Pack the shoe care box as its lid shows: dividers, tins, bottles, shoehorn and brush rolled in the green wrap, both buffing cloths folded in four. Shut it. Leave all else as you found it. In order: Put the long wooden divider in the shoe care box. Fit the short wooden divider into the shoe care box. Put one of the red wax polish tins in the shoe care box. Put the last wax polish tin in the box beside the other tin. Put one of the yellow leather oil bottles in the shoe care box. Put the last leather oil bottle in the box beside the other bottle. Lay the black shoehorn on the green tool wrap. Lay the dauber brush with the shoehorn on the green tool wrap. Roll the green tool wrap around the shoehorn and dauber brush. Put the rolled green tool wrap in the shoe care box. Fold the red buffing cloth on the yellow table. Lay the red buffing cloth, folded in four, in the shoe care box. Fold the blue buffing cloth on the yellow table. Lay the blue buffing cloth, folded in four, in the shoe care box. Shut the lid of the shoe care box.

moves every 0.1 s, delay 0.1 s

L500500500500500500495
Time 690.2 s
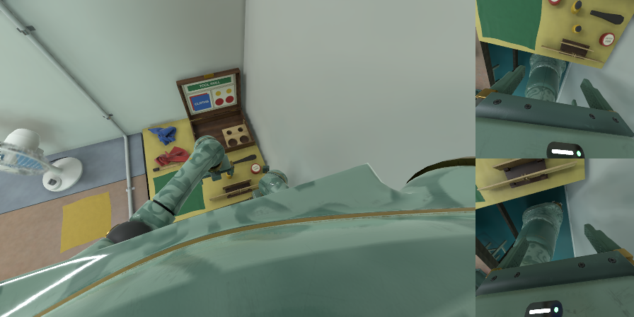C564 R527695296500600500595500532110e558611238 L478674315500600500595500532110e446604252 E482563

R500500499 L495503497500501500500
R501500498 L488508494500503500490
R502499496 L480514489500506500500
R503499495 L473518486500508500491
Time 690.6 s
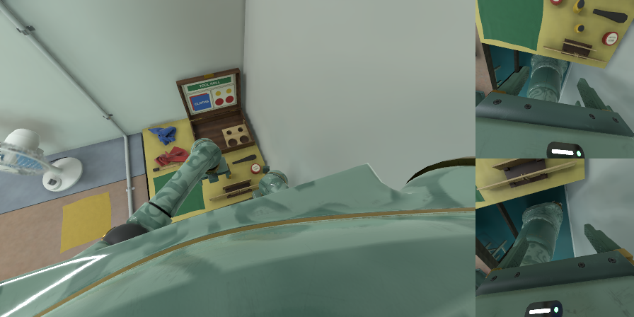C564 R527695296500600500595500532110e558611237 L475676314500600500596500529095e444605250 E482563

R503500495 L470520484500508500500
R503500496 L470520485500508500491
R503500496 L470521485500508500500
R503500495 L470521484500508500490
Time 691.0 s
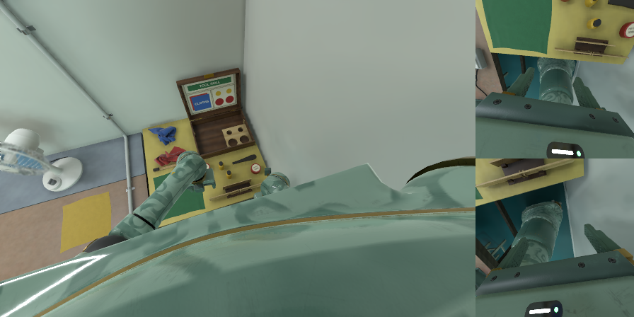C564 R528695294500600500595500532110e559610236 L463685307500600500598500518077e436607245 E482563

R503500495 L469521484500509500500
R503499495 L469520484500509500491
R503499495 L469520484500508500500
R503500495 L470521485500508500491
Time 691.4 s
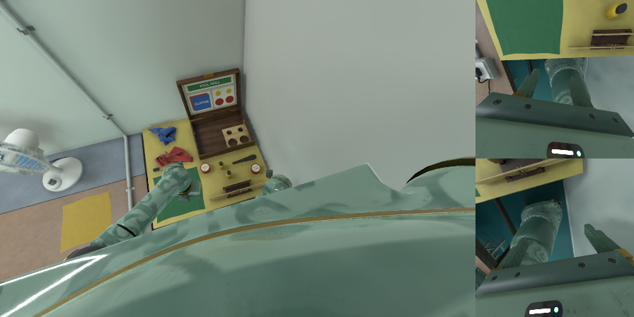C564 R530695292500600500595500532110e560610234 L450694301500600500600500505058e427608240 E482563

R503500495 L470521485500508500500
R503500495 L470520485500508500496
R503500496 L474517487500507500500
R502500497 L480513490500505500500
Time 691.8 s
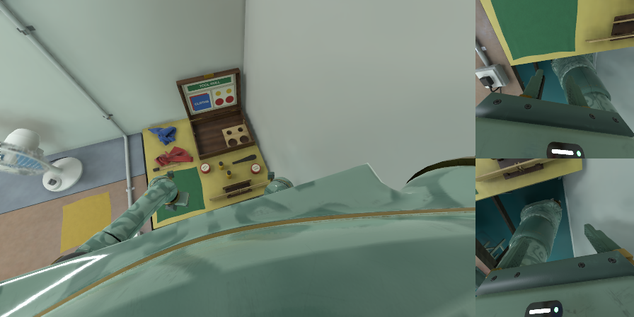C564 R531695290500600500595500532110e561609232 L437703294500600500600500493045e421607237 E482563

L489507494500503500500
hold
R501500500
hold
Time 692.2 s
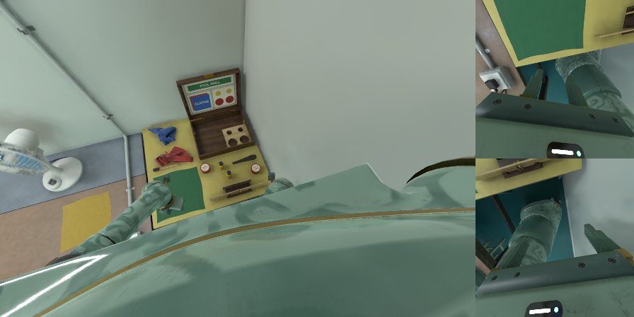C564 R531695289500600500595500532110e562609231 L433706292500600500599500489045e419607236 E482563

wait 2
R500501500
R500502500 Le495501500
R500503500
R500504499e501505499 Le495505497
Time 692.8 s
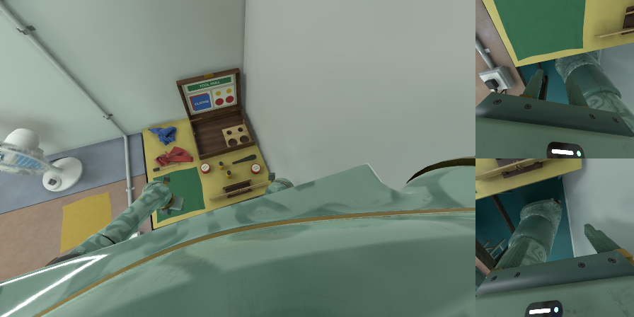C564 R532695290500600500595500532110e562609232 L433705292500600500599500489045e419606236 E482563

R500506500e501507499
R500508500e500508499
R500508500e500508500 L500499500e495507496
R500509500e500509500 Le495509496
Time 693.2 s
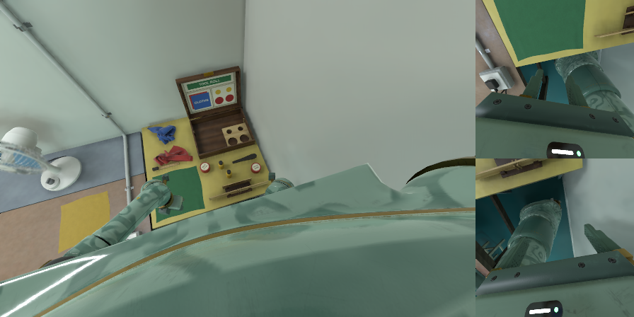C564 R532695289500600500595500532110e562609231 L433702292500600500599500489045e417606234 E482563

R500510500e500511499 Le494510495
R500512500e500512499 Le493511495
R500513499e501513500 Le493512495
R500514500e501514500 Le494513495
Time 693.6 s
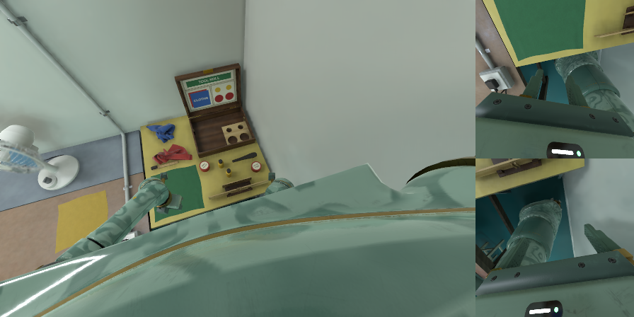C564 R532695289500600500595500532110e562609231 L433698292500600500599500489045e414606232 E482563

R500514500e500515499 Le493513495
R500515500e500516499 Le493514495
R500517500e500517499 Le493515495
R500518500e500518500 Le493516496
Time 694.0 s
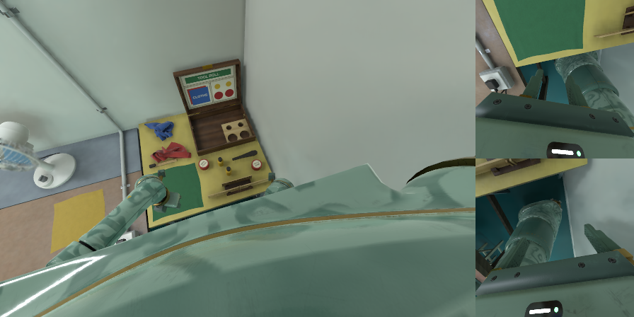C564 R532695289500600500595500532110e562609231 L433691292500600500599500489045e411605230 E482563

R500518500e500518499 L501500500e493516496
R500519500e500519499 Le493517496
R501520500e500520499 Le493518497
R500520500e501521500 Le493518497
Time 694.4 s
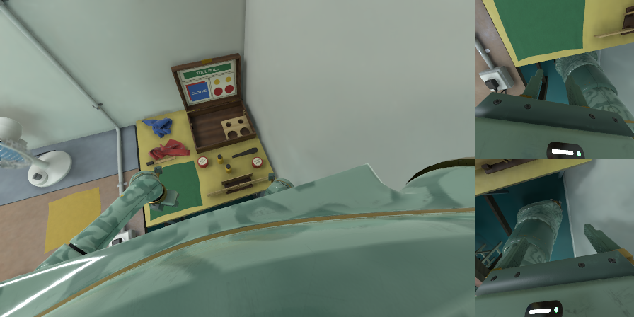C564 R532695289500600500595500532110e562609231 L433683292500600500599501489045e408604228 E482563

R500521499e501521500 Le493518498
R500522500e500521500 Le494518498
R500522500e500521500 Le494518499
R500522500e500521501 Le494518500
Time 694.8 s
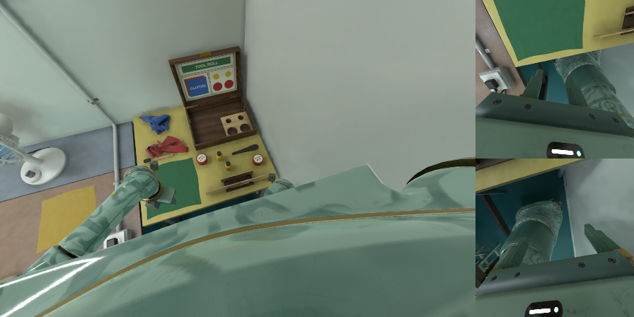C564 R532695289500600500595500532110e562609231 L433674291500600501599500489045e405603226 E482563

R500523500e501521501 Le494518500
R500524500e500521501 Le494518501
R500523500e500521501 Le494518501
R500521500e500521500 L500500500499500499500e495518502
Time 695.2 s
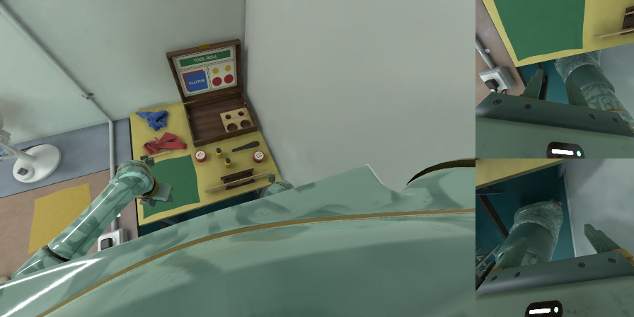C564 R532696288500600500595500532110e562609231 L433665291500600501599501489045e403601225 E482563

R500521500e501521500 Le495518503
R500521500e500521500 Le494518503
R501522500e500521500 Le494518504
R500521500e500521500 Le494517505
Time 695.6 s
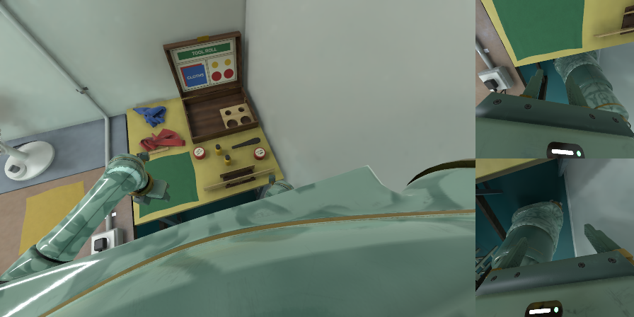C564 R532696288500600500595500532110e563609231 L434656290500600500599500489045e400600225 E482563

R500520500e500520500 Le494517505
R500520500e500520500 Le494517506
R500521500e500520500 L500500501e493516507
R500521500e501520500 Le493515508
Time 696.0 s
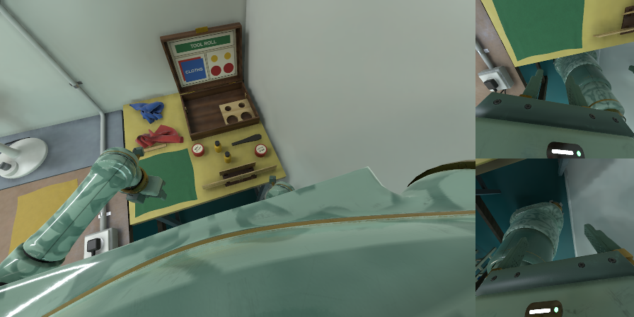C564 R532696287500600500595500532110e563609230 L434647289500600500599500489045e398598226 E482563

R500520500e501520500 Le493515508
R500520500e500520500 Le492514509
R501520499e500520500 Le491513510
R500521500e500520500 Le490512510
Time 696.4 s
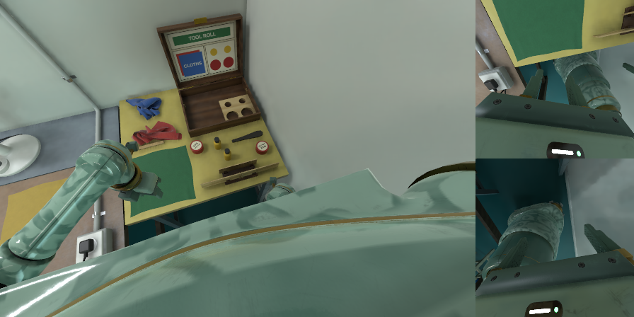C564 R533696285500600500595500532110e563609229 L434638288500600500599500489045e395595228 E482563

R500521500e500520501 Le490511511
R500520500e500520500 Le490510512
R500519500e501520500 Le489509513
R500519500e501520499 Le488508514
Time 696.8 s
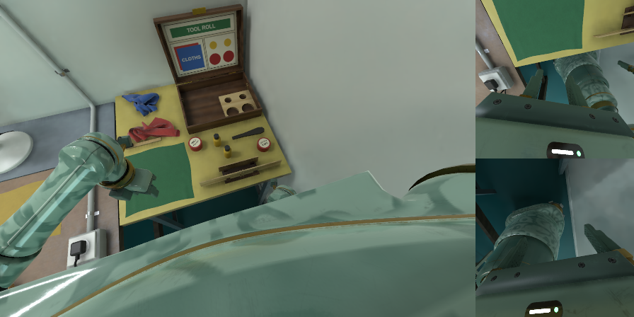C564 R533696284500600500595500532110e564608227 L435629287500600500599500489045e391591231 E482563

R500518500e500520499 Le488507514
R500517500e500519498 Le488506515
R500517499e500518499 Le489505514
R501516499e500516500 Le491504512
